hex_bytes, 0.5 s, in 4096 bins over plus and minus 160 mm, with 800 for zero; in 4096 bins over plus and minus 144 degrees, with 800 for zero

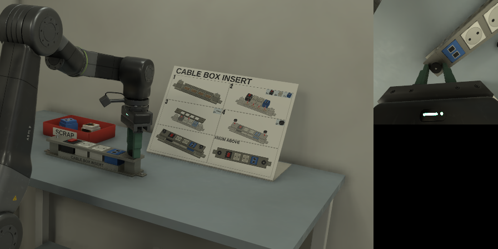R -115 438 1385, 0 100 0, -43 0 90, 35. Base. Camera 1352, 2 24 97, 100 -8 0

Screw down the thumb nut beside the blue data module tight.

7FB80780080180074AFFE800800800
